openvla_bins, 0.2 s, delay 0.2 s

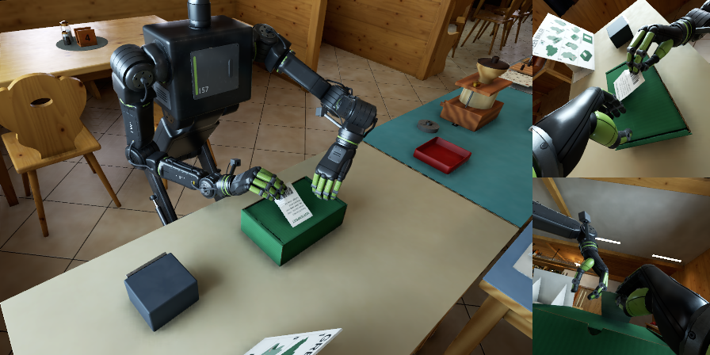R 40 33 949, 91 41 -9, 18 -57 -80, 0, tips 14 44 123, 21 53 125, 3 53 125, -12 45 119, -27 50 109. L 160 27 967, -2 70 71, 61 -55 56, 32, tips 15 -23 124, 21 -70 126, 4 -70 125, -13 -71 122, -28 -73 109. Base. Camera 1517, 6 -79 -62

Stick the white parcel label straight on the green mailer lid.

127 130 132 130 126 130 0 128 128 128 128 128 128 128 128 128 128 128 128 128 128 128 128 128 128 128 128 128 84 128 128 128 128 128 128 128 128 128 128 128 128 128 128 128 128 128 128
